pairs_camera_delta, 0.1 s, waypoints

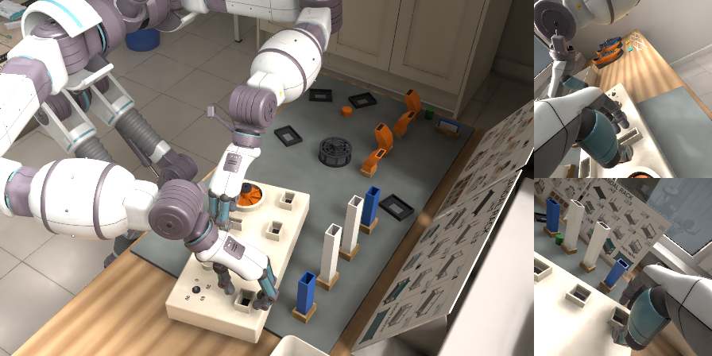R -44 227 1184, -1 73 69, 95 22 -22, 44, tips 21 26 153, 29 91 154, 6 90 154. L -88 79 1338, 0 73 69, 32 -65 69, 32, tips 21 -32 153, 34 -84 155, 9 -85 154. Base. Camera 1077, 1 -73 -68

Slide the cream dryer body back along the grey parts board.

R: position x=+0 y=+12 z=+11 grip=+1 thumb thumb_x=+0 thumb_y=+0 thumb_z=+0 | L: position x=+1 y=+13 z=+11 rotation rx=+0.3 ry=-0.1 rz=-0.2 grip=-3 thumb thumb_x=+0 thumb_y=-1 thumb_z=+0 index index_x=+0 index_y=+1 index_z=+0 middle middle_x=-1 middle_y=+1 middle_z=-1 | base forward=+0 left=+0 turn_left=+0.0
